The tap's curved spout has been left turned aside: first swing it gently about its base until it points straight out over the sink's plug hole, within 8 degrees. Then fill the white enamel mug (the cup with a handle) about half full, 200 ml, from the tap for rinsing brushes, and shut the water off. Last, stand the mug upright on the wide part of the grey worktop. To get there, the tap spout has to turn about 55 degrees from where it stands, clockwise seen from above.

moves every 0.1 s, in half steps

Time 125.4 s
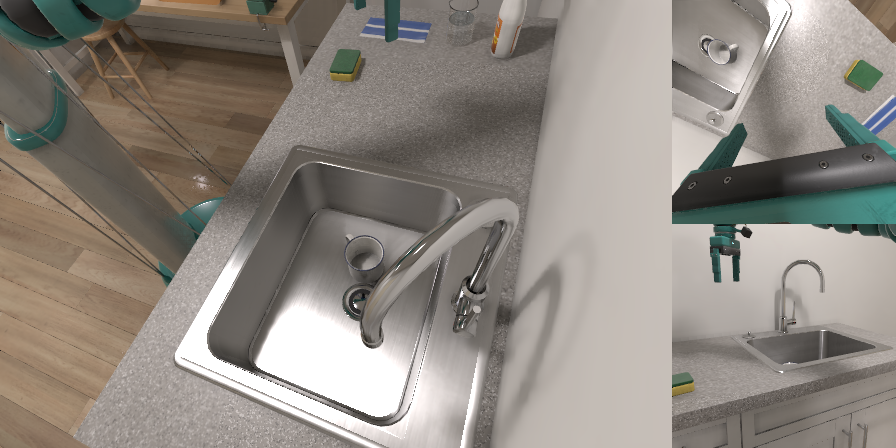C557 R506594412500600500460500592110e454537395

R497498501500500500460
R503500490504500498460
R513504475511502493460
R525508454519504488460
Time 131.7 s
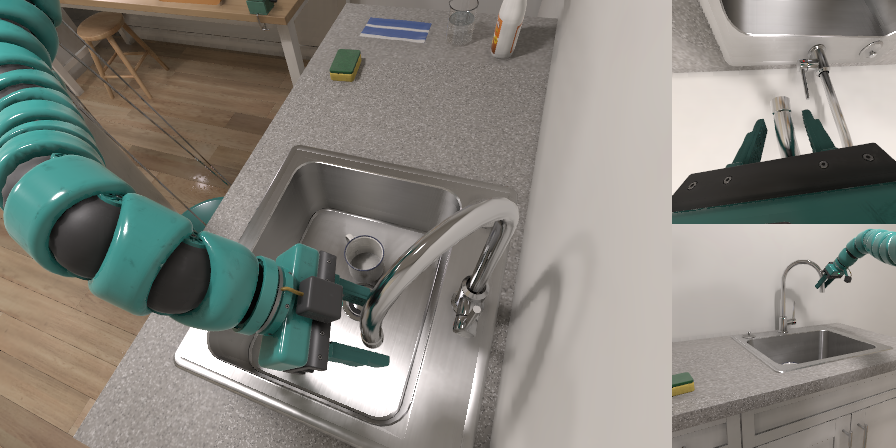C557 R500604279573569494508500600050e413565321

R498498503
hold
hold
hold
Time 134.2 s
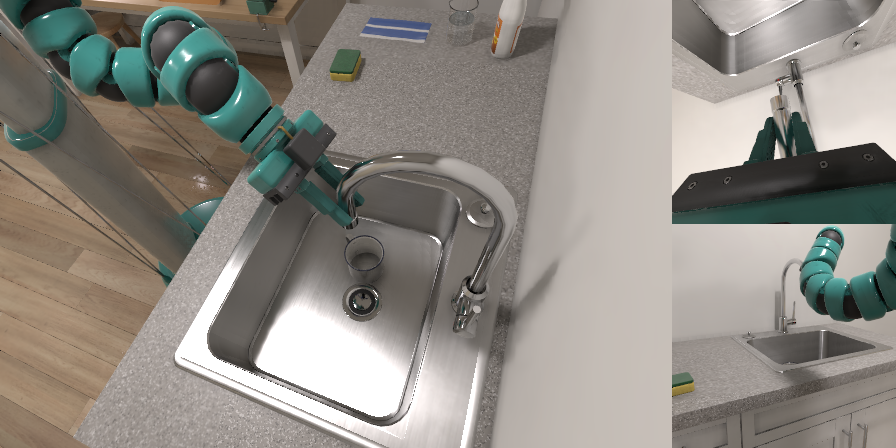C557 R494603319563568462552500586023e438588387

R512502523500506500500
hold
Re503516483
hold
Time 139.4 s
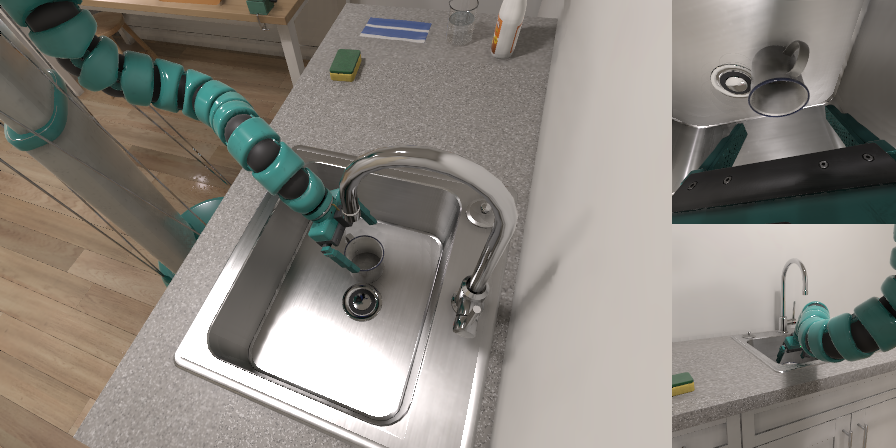C557 R493677346554582480534500594110e426627404

hold
hold
R501520498
R505544496
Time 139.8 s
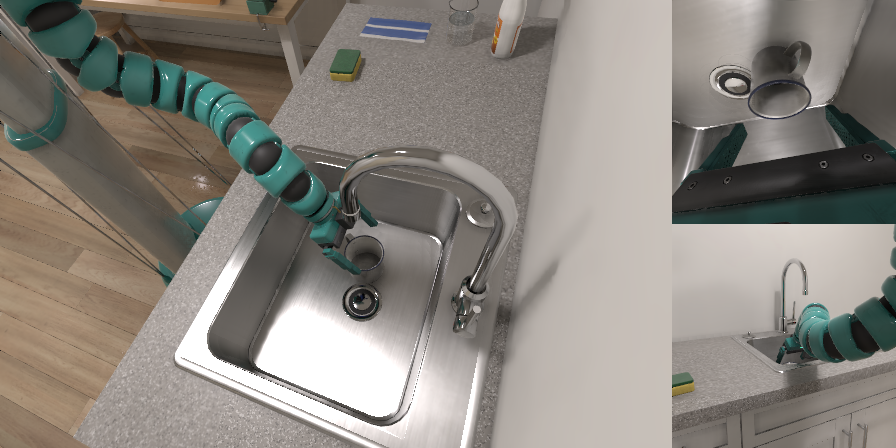C557 R494680345554582480534500594110e426627404

R506558494
R506558494
R505554496e495518476
R500544496e496512479
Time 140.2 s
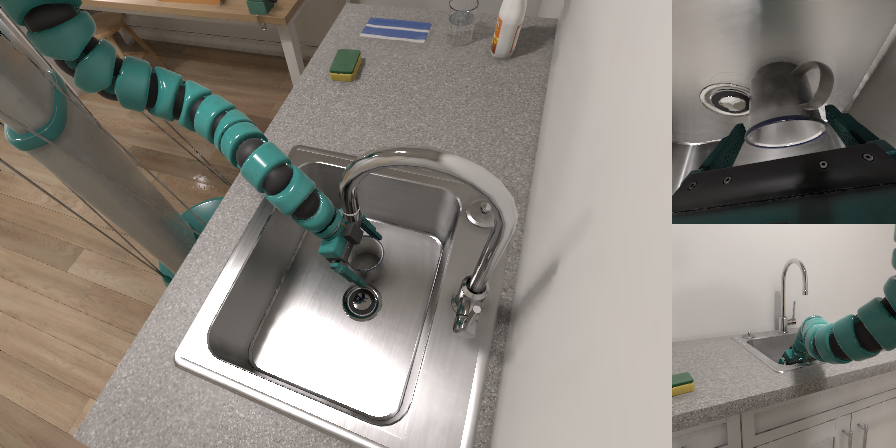C557 R496692344553582480534501594110e425632399

R499522497501500498500e496510484
R497506501
hold
hold
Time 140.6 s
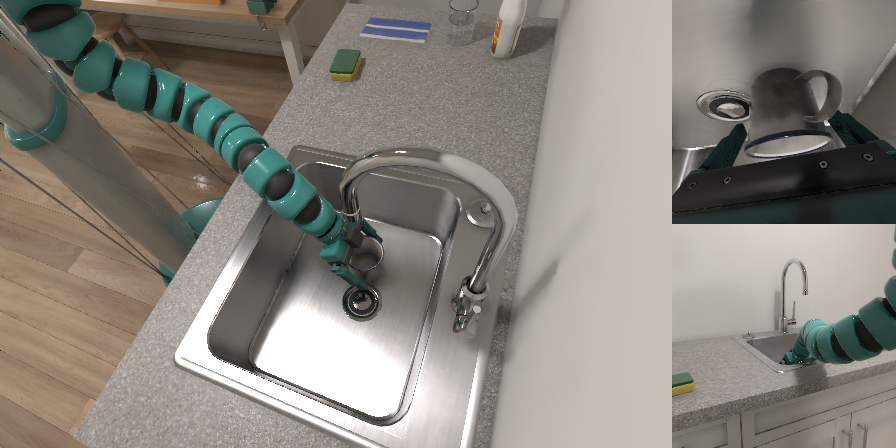C557 R496694344554582480534500594110e424634398

R499498502500500500460
R499498502500500500460
R497498501500500500460
R497498501500500500460
R497498501500500500490
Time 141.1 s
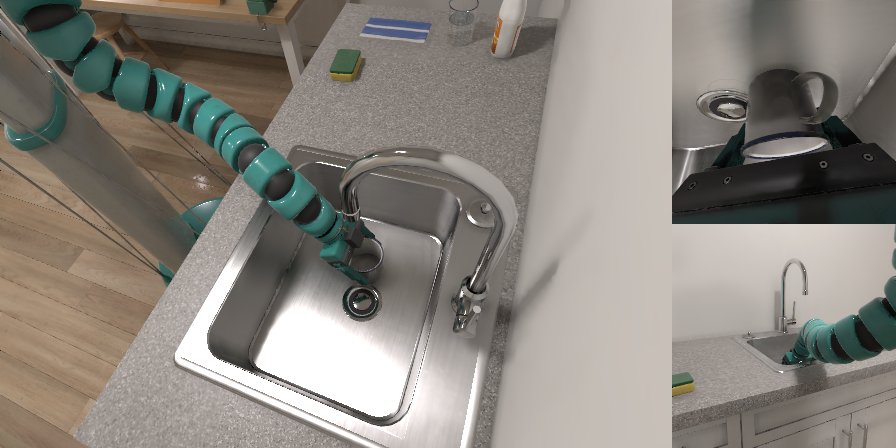C557 R496694343554582480534500594086e424634398

R499498502500500500490
R498494499500500500490
R499478490500502500500
R498462476500504500500
R499466443500512500500
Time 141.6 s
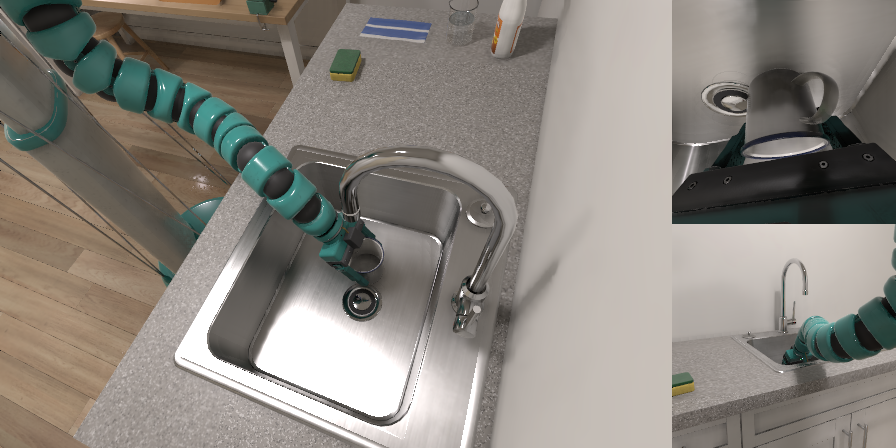C557 R496691341553582480536500593086e425632396

R501482412501522498500
R498500408501522498500
R495512425500518500500
R496520456
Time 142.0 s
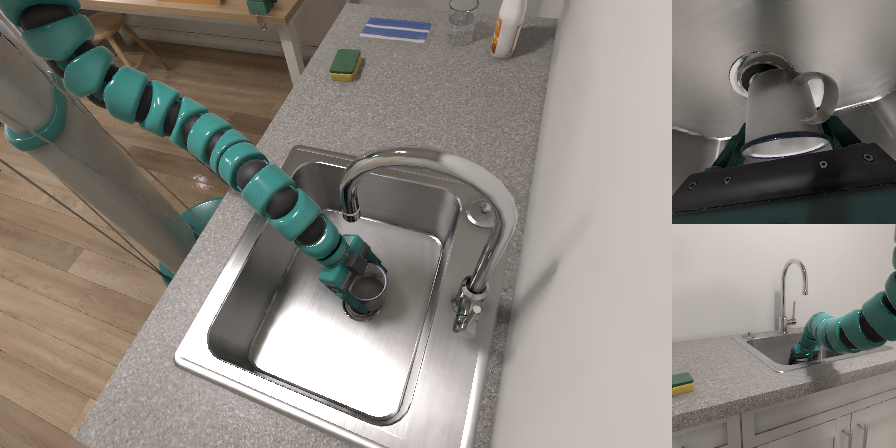C557 R496691324549583473549500587086e426630381

R496520479499504497500
R497514498
R497502498
hold
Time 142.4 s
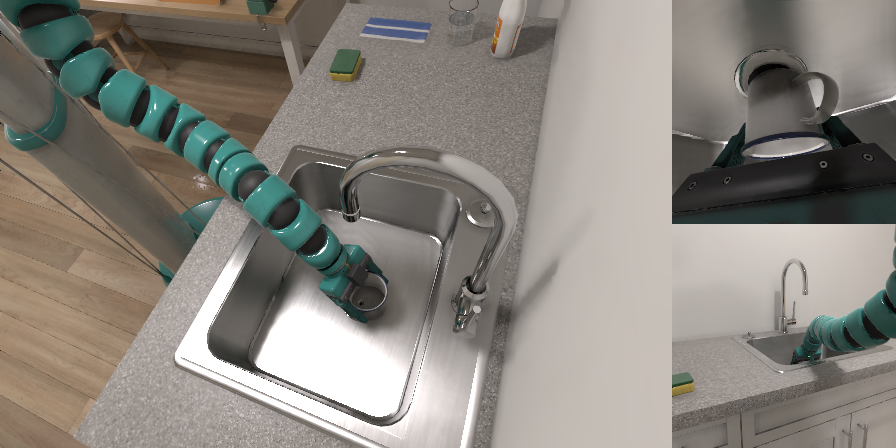C557 R496694321550582471550500587086e424632378

hold
R498498499500500500524
hold
hold
hold
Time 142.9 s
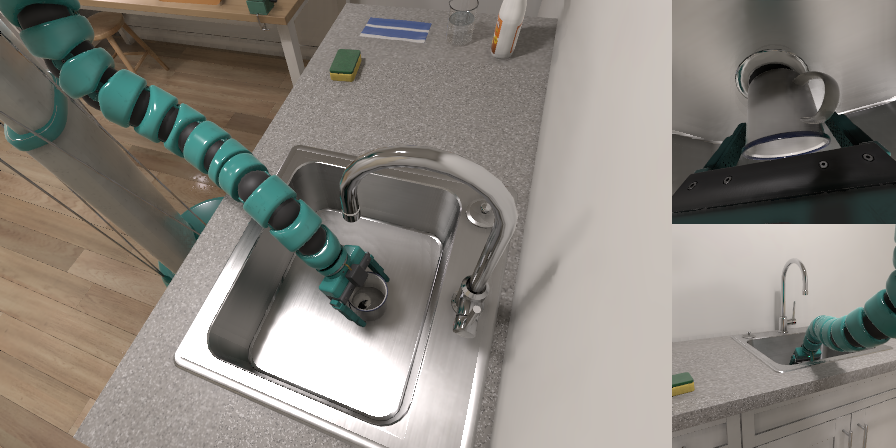C557 R496694321550582471550500587110e424631378

hold
hold
R496486502
R492468505
R489448507
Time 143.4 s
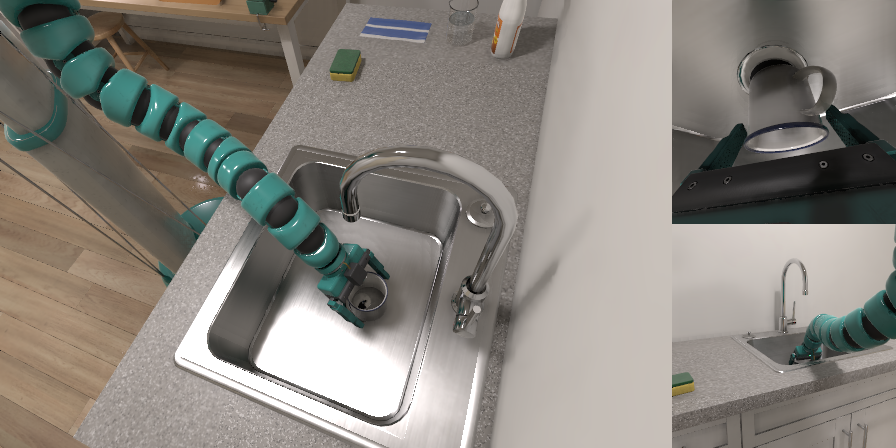C557 R496691321550582471550500586110e425631380

R485436514
R486434512e511472525
R489448507e510474515
R492468505
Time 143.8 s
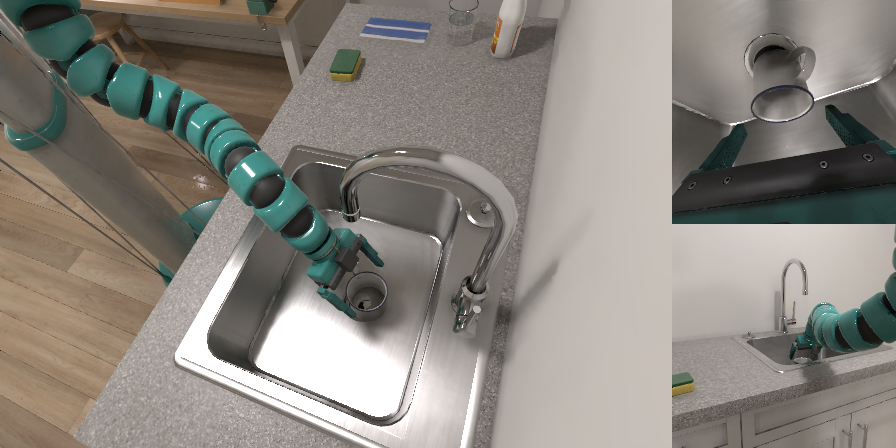C557 R493679323550582471550499586110e426626386

hold
R498496503
hold
hold
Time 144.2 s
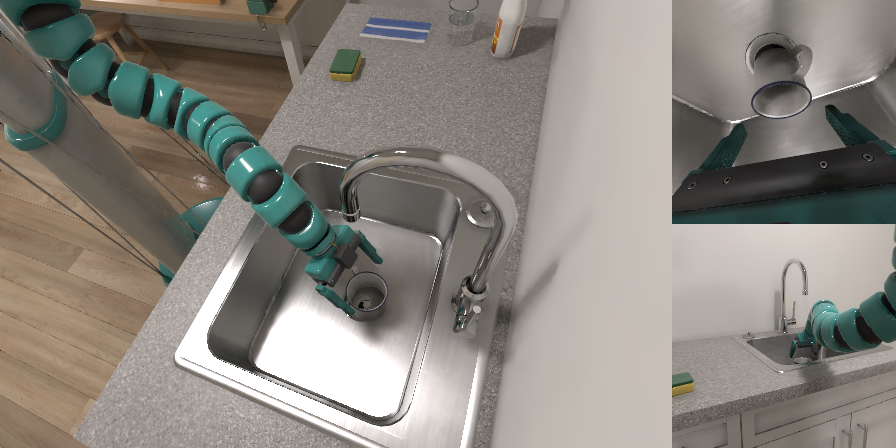C557 R492677323550582472550500587110e427625386

hold
R511484486497498493460
R523468469492494486460
R535450453490492478460
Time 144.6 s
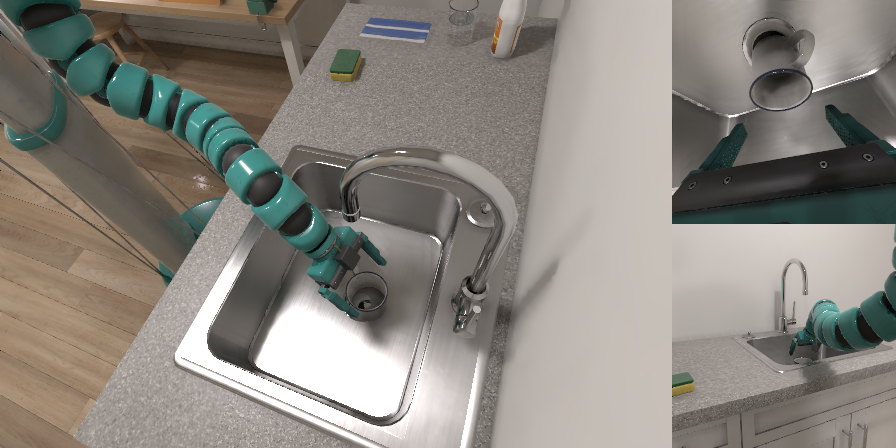C557 R495674320554579470548500587110e426625384

R544438442487490471500
R548428435484488467460
R547424440484488467470
R546416439484488465500
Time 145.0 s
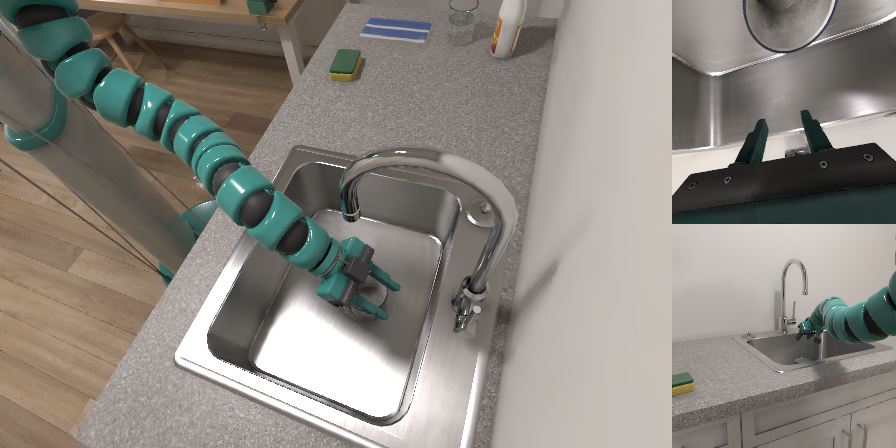C557 R506661307571562468541499591043e424622371

R545412443484488465500e475466417
R540406449485490466500e476462418
R536396459486490469500e480456423
R531396472490490473500
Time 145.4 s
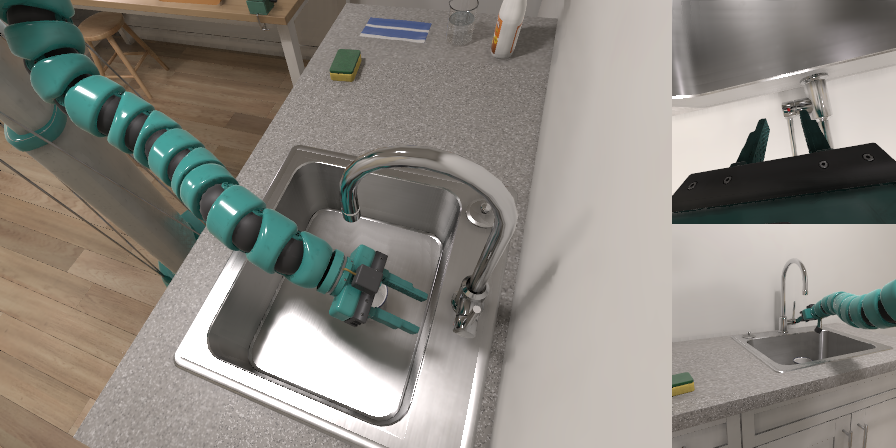C557 R516642296586540469534501594043e420614356

R530398485493492477500
R539426493496492484500
R546460493497494489500
R546486485
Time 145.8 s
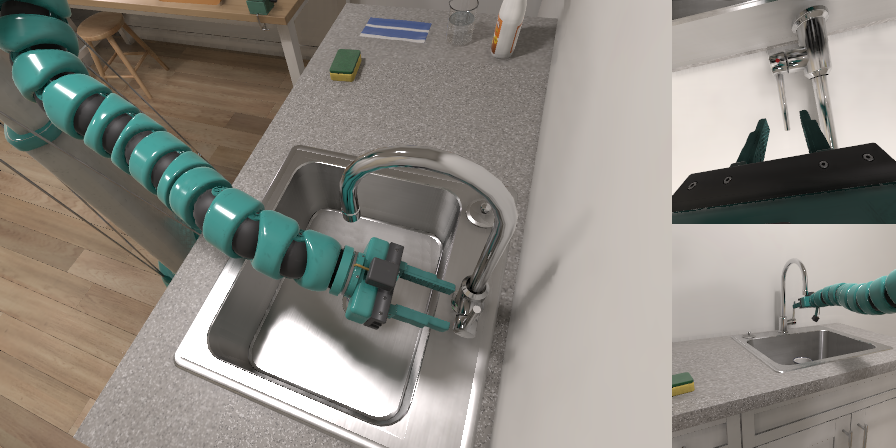C557 R524627293592528472529500596043e422606347

R544498489
R539496488
R533496492500502500500
R519494495
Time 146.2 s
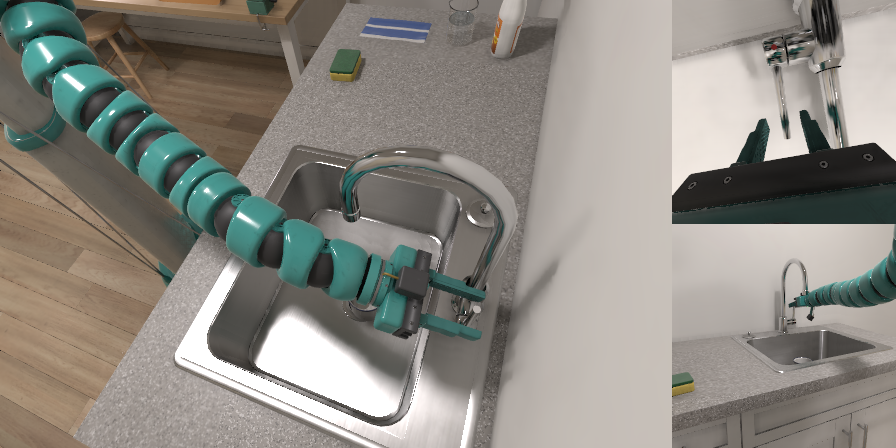C557 R533627290592528472529500596043e430603342

hold
hold
R495498504
R495498504500500500460
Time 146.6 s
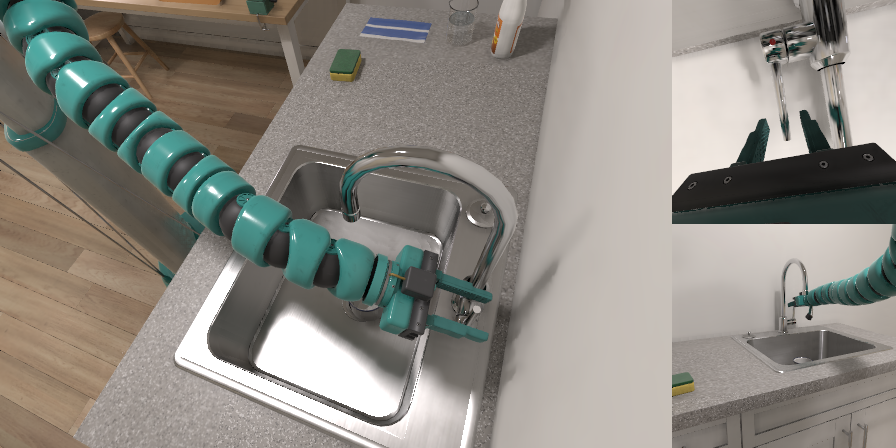C557 R534627289592528472529500596043e431602342

R495496504500500500460
R495496504500500500460
hold
R496498502500500500471
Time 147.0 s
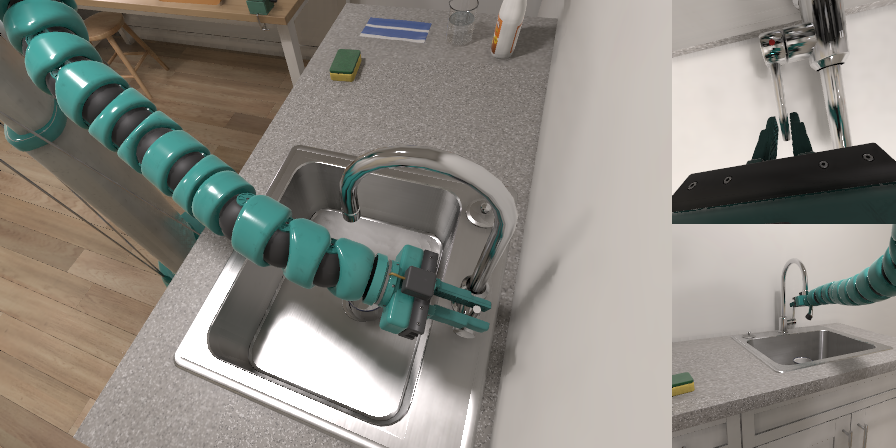C557 R535627290592528472529500596012e431602342

hold
hold
hold
hold
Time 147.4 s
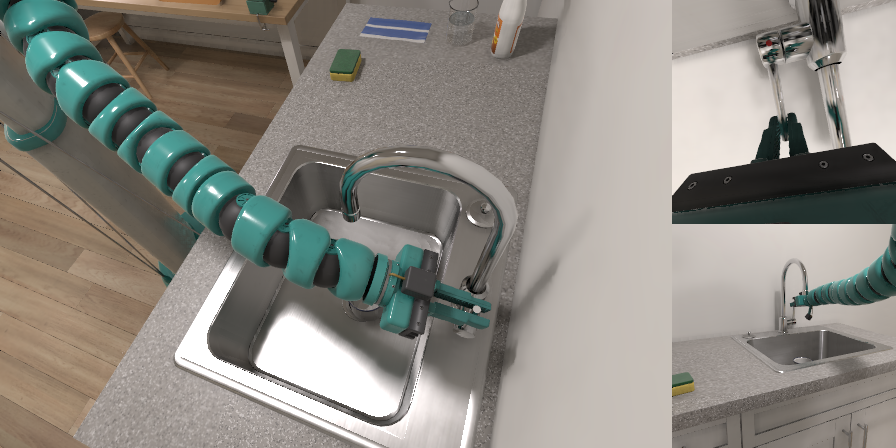C557 R535627290592528472529498596012e431602342

hold
R485498505
R476500509
R468502511
R466502510
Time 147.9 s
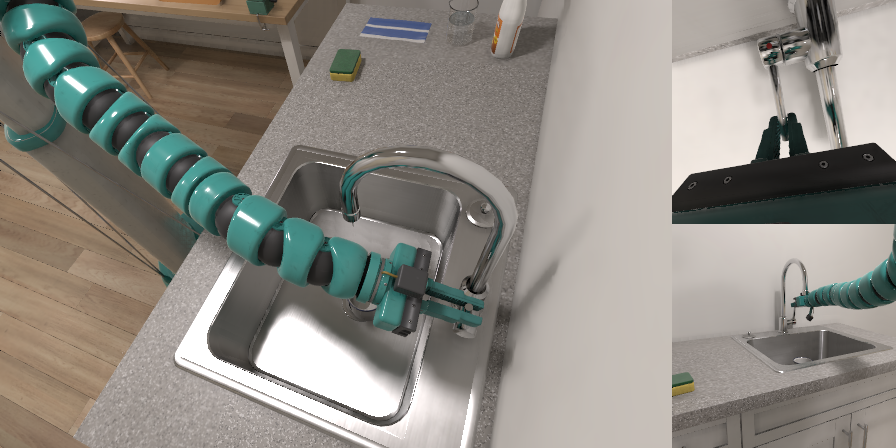C557 R532627291592526472530497595011e428605344

R471504510
R473504510e483504506
R477504507e486498501
Re495496497
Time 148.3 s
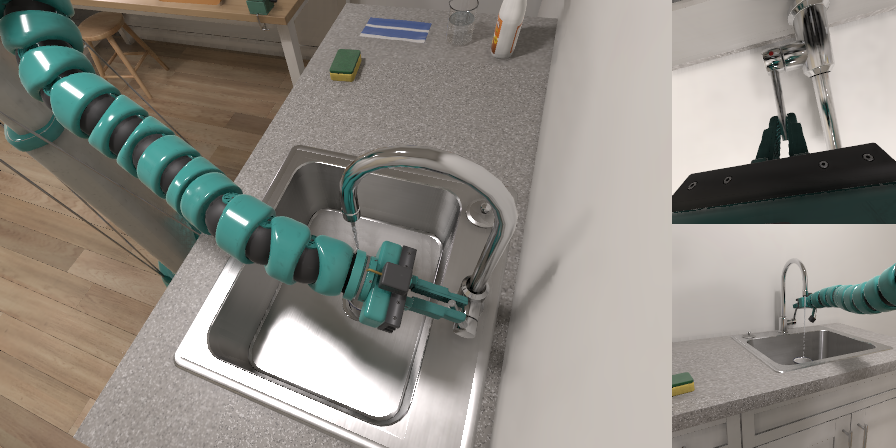C557 R528628293592526472529497596011e424608346

hold
hold
hold
hold
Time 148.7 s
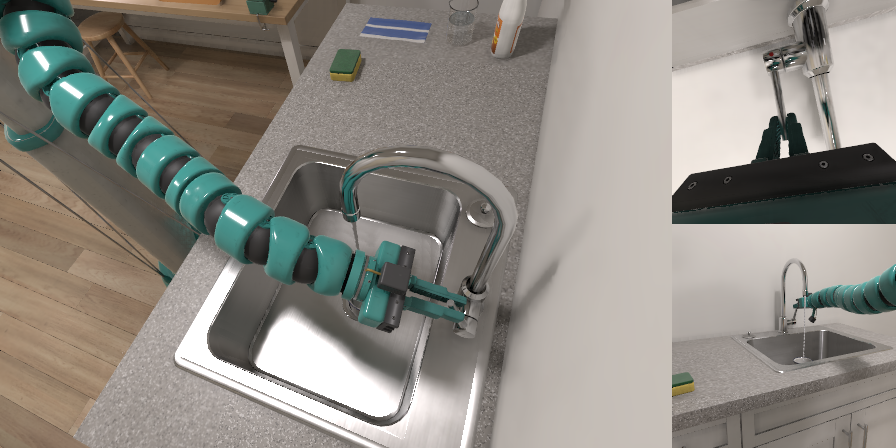C557 R527628293592526473529497596011e424608346

hold
hold
hold
hold
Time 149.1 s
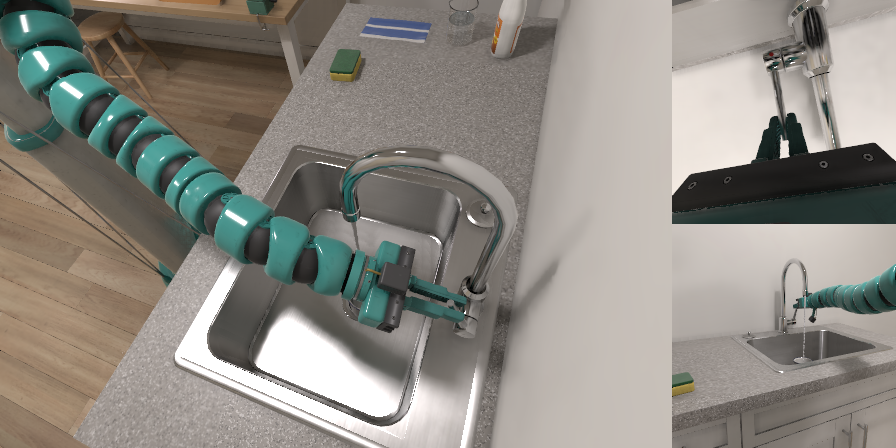C557 R527628293592526473529497596011e424608346

hold
hold
hold
hold
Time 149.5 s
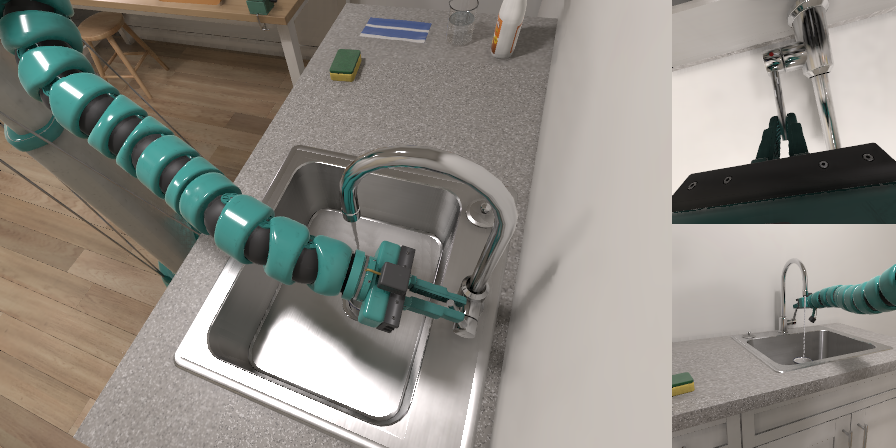C557 R527628293592526473529497596011e424608346

hold
hold
hold
hold
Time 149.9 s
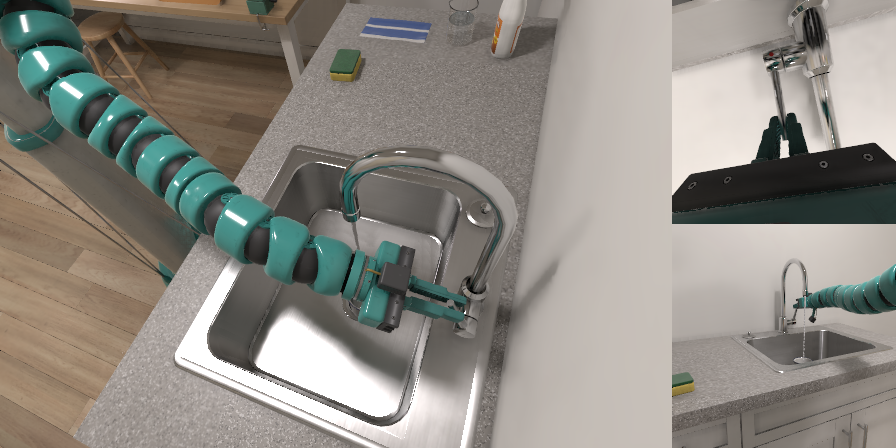C557 R527628293592526473529497596011e424608346

hold
hold
hold
hold
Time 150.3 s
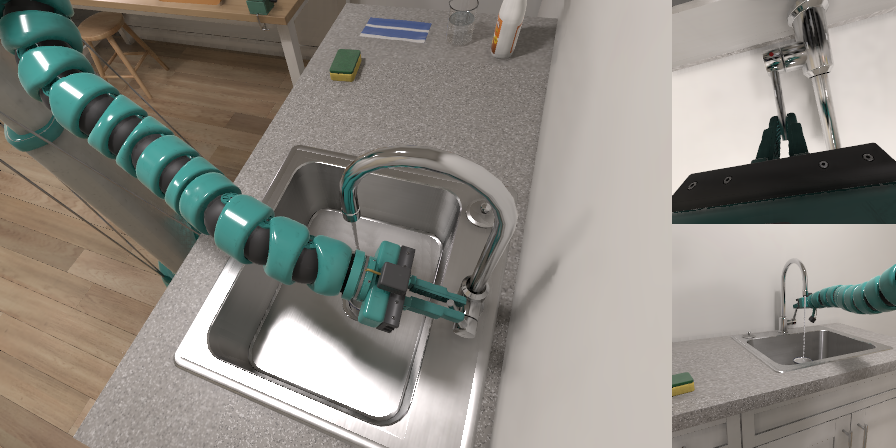C557 R527628293592527473529497596011e424608346

hold
hold
hold
hold
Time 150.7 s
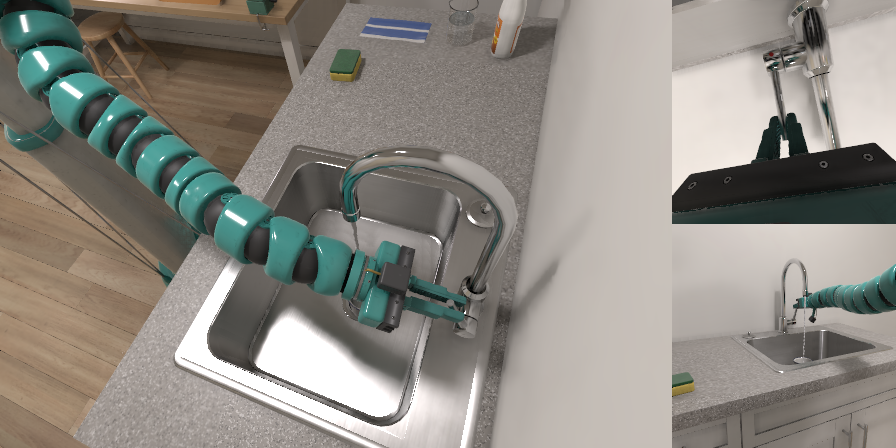C557 R527628293592527473529497596011e424608346

hold
hold
hold
hold
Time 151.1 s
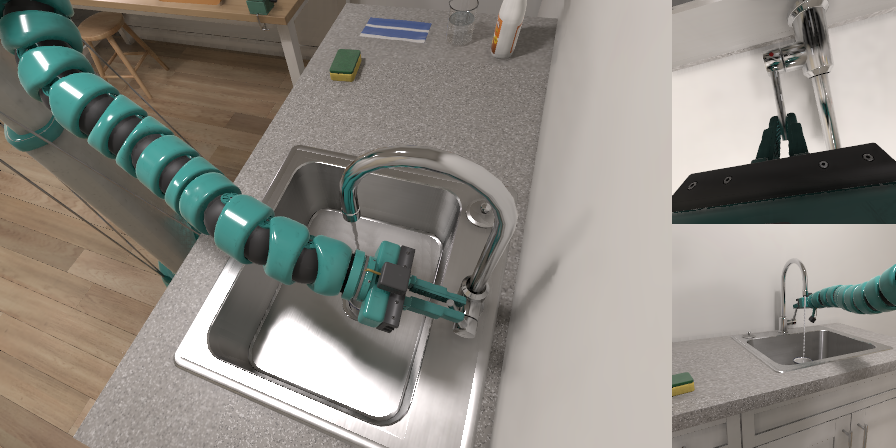C557 R527628293592527473529497596011e424608346

hold
hold
hold
hold
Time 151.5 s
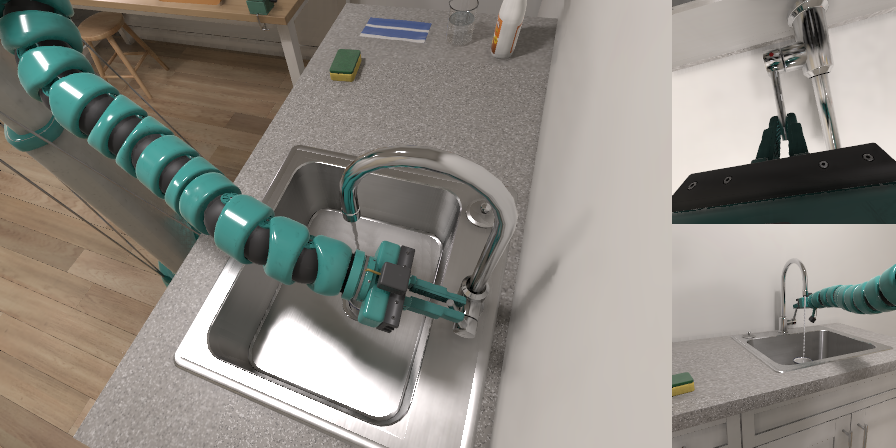C557 R527628293592527473529497596011e424608346

hold
hold
hold
hold
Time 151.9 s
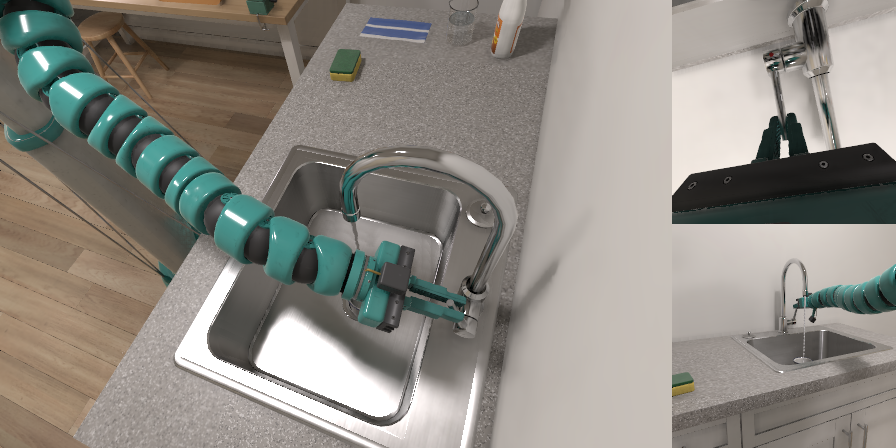C557 R527628293592527473529497596011e424607346

hold
hold
hold
hold
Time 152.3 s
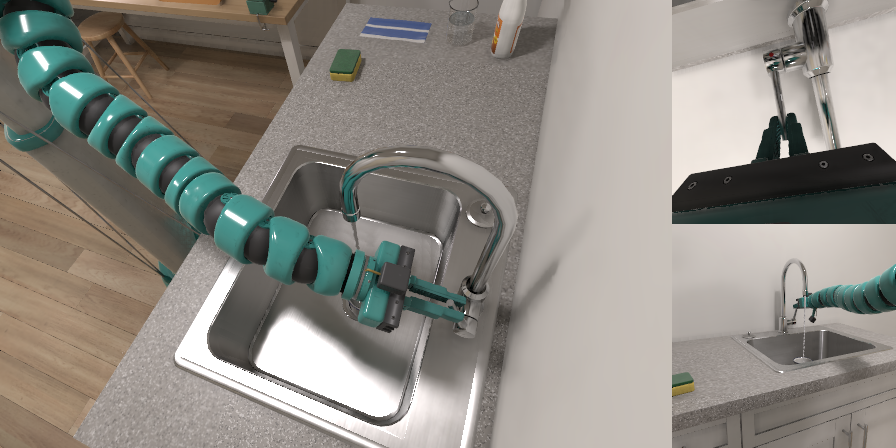C557 R527628293592527473529497596011e424607346

hold
hold
hold
hold
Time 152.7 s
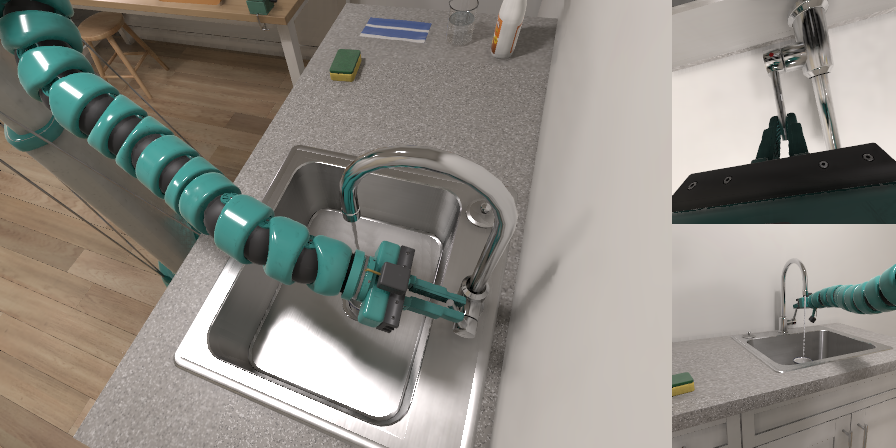C557 R527628293592527473529497596011e424607346

hold
hold
hold
hold
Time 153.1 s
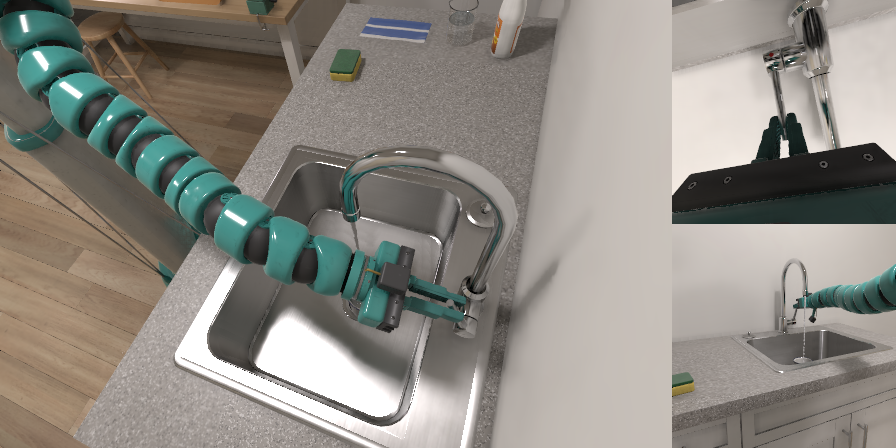C557 R527628293592527473529497596011e424607346

hold
hold
hold
hold
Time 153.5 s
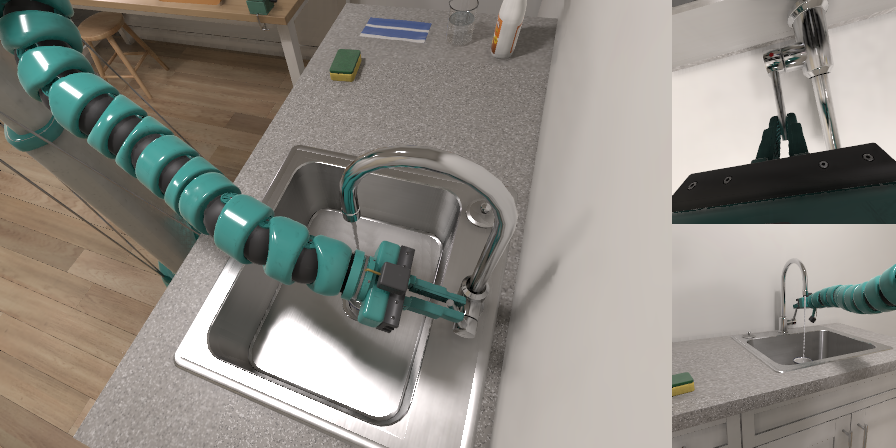C557 R527628293592527473529497596011e424607346

hold
hold
hold
hold
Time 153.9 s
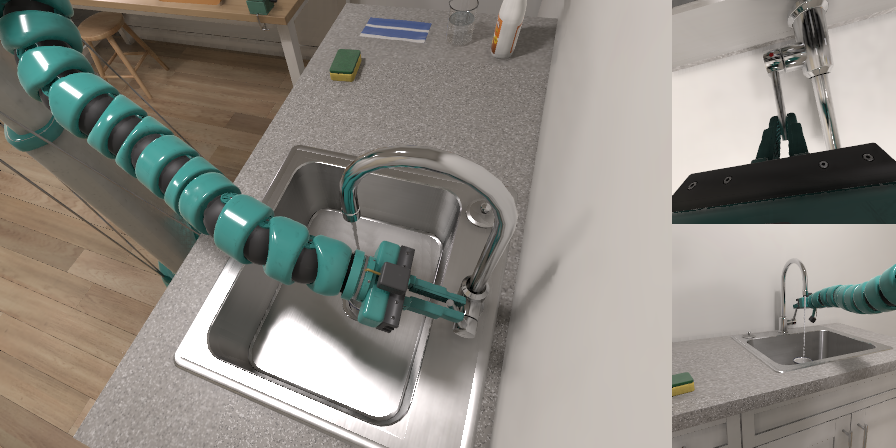C557 R527628293592527473529497596011e424607346

hold
R496498500
R504496498
R513492494
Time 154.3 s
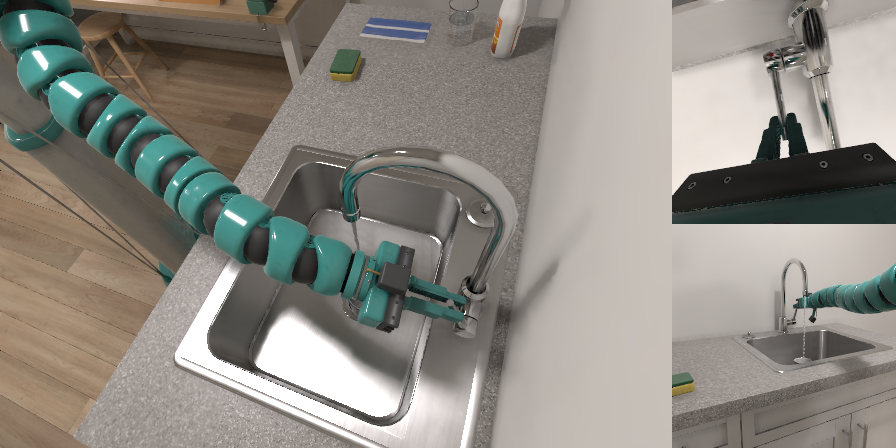C557 R527628293592527473529497596011e424607345

R522492490
R528490489
R529494487
R528494489
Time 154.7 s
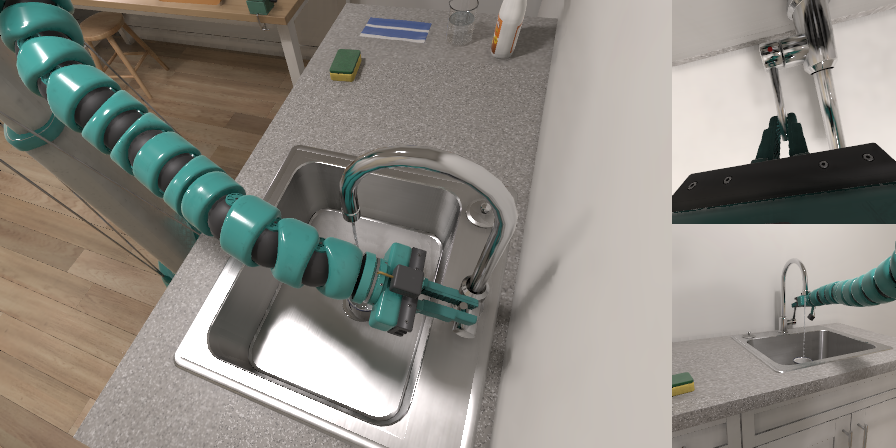C557 R532627291592529474528497596011e429603342

R522496490
R513496494
hold
R503496495
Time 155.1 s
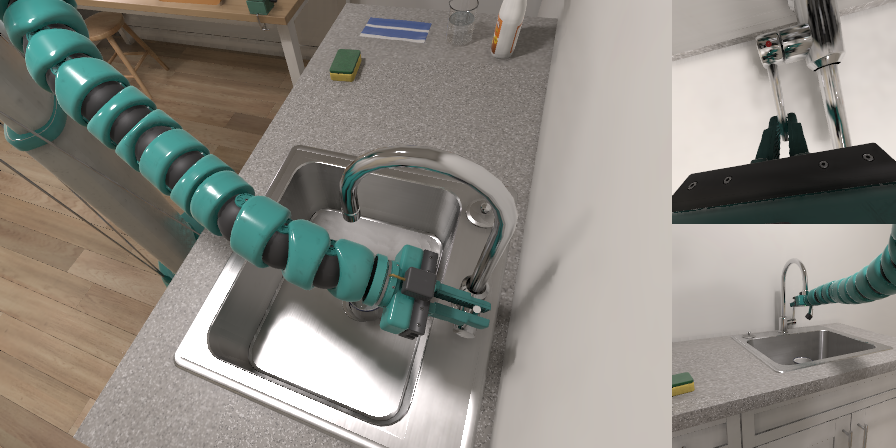C557 R535627290592529473529497596012e432601341

hold
hold
R499498502500500500500
hold
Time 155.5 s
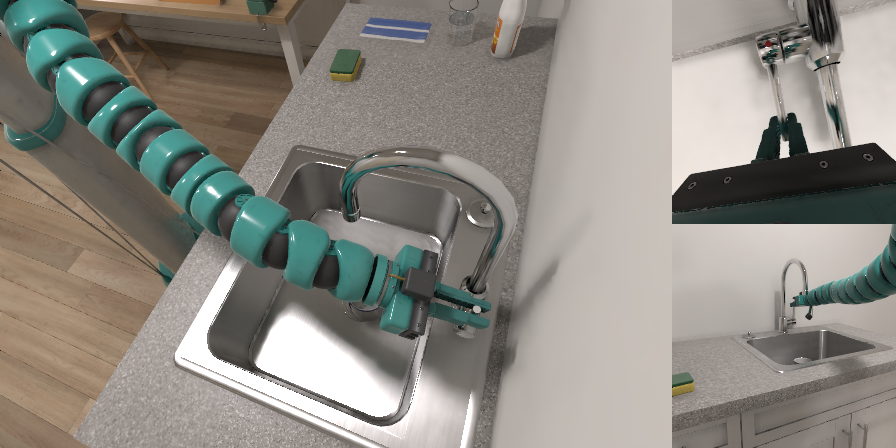C557 R535627290592529474528496596011e431602341

hold
hold
R498496503500500500500
hold
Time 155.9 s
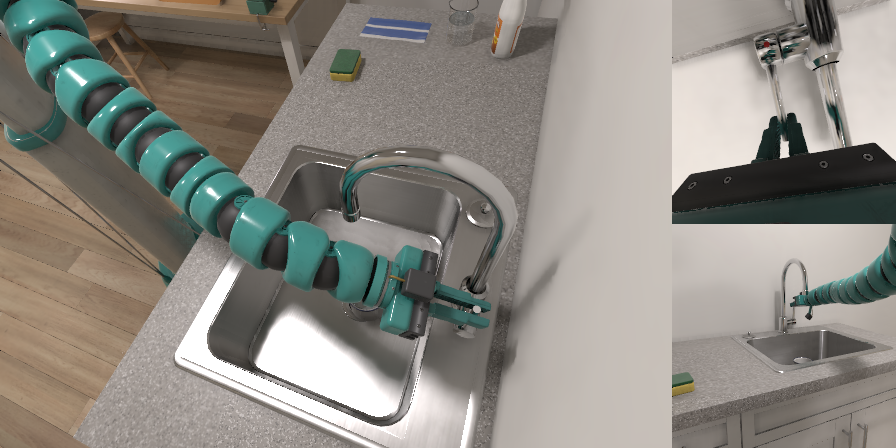C557 R535627290592529475528495596011e431602341

R496496502
hold
R496496502498500499525
hold
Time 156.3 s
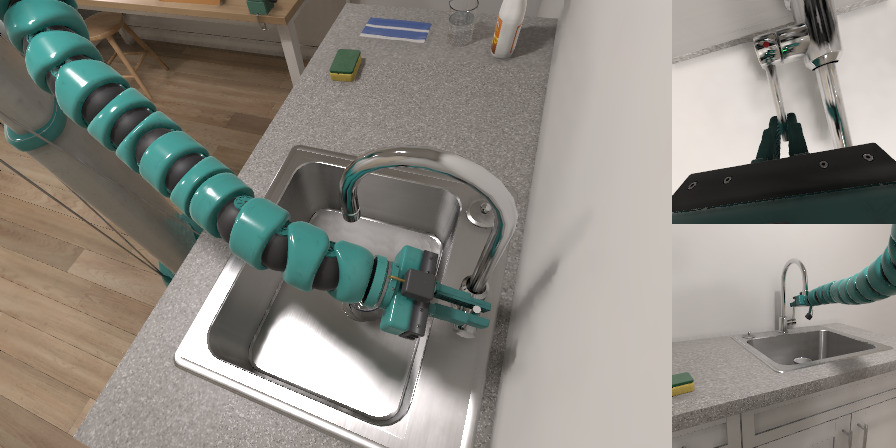C557 R535627290592528475528494596011e431602341

hold
hold
hold
hold
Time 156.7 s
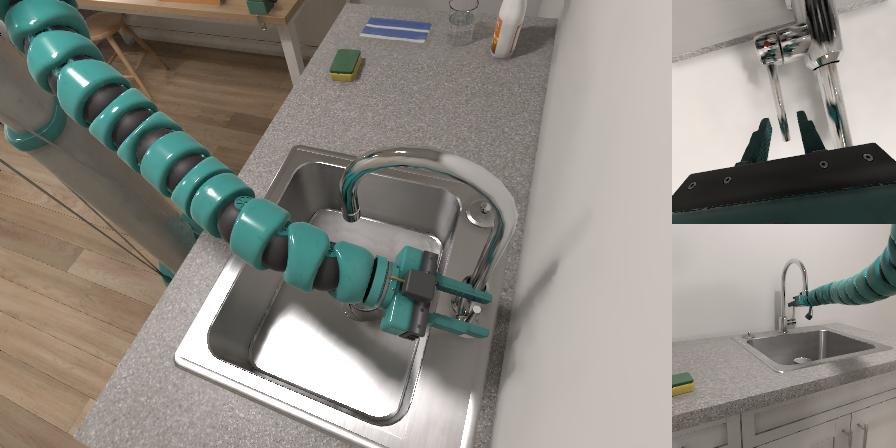C557 R535627290593528474528495596036e431602341

hold
hold
R494496506
hold
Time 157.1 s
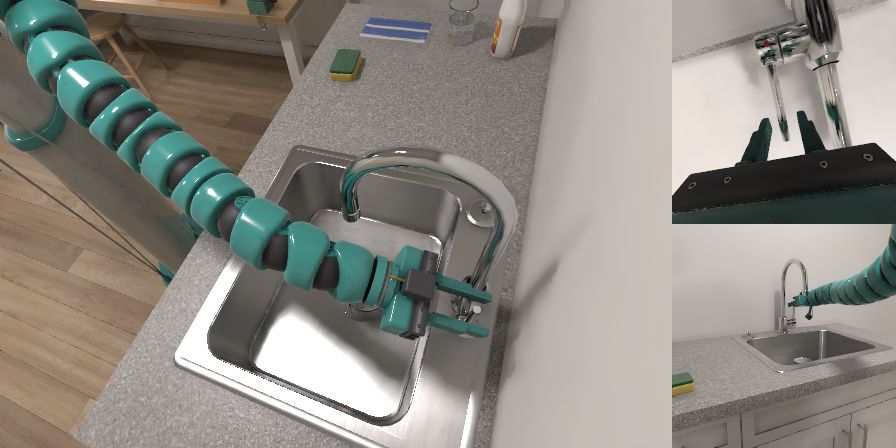C557 R535627290593528474528495596036e431602342

hold
R493496503
hold
R495496504500500500540
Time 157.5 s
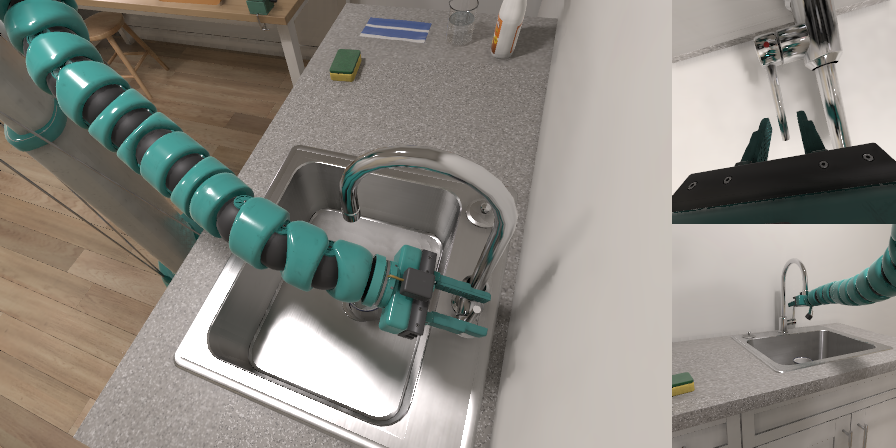C557 R534627290592528474528495596036e431602342

R486498508500500500540
R469498509500500500540
R450508514501500503540e457516509
R440516523503502507540e453516521
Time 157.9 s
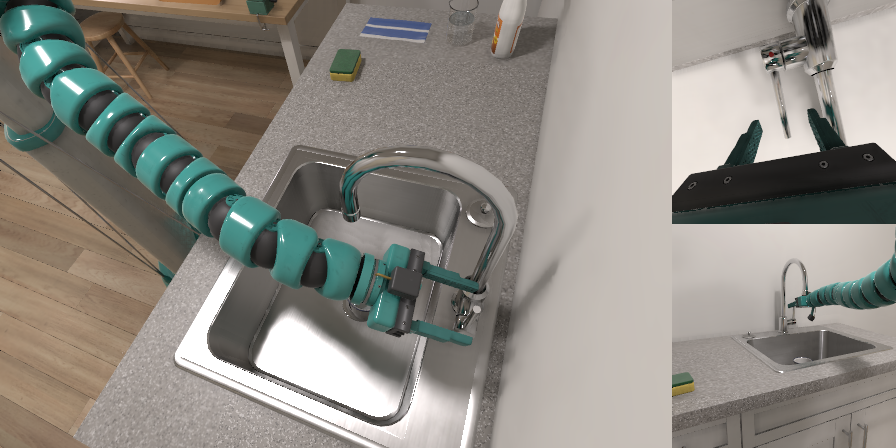C557 R529628291592529474529495596075e425605343

R436530529506502510535
R446558536508506518500
R455584541511510525500
R461588547511512528500
